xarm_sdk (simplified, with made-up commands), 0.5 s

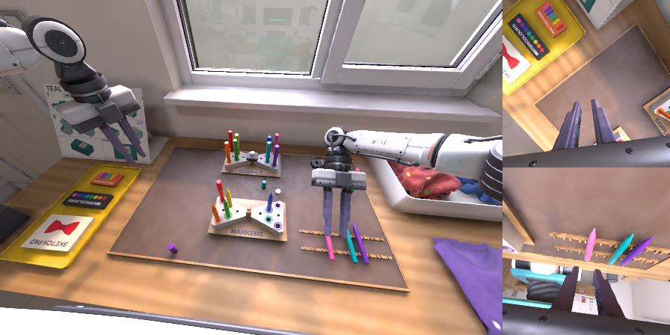R 352 -202 78, -80 2 -60, -2 -100 0, 30. L 460 361 210, 0 0 -100, 87 -50 1, 21. Base. Camera 150 8 528, 68 6 -73, 9 -100 0
right.set_servo_cartesian([352.0, -201.6, 78.1, -179.7, 53.2, -0.7])
right.set_gripper_position(196)
left.set_servo_cartesian([459.9, 360.8, 209.6, 179.7, 0.1, 59.9])
left.set_gripper_position(138)
base.move(0.0, 0.0, 0.0)

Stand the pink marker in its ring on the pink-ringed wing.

right.set_servo_cartesian([352.5, -201.5, 68.9, -179.7, 53.0, -0.7])
left.set_servo_cartesian([459.7, 360.7, 209.7, 179.7, 0.1, 59.9])
base.move(-0.1, 0.0, 0.0)
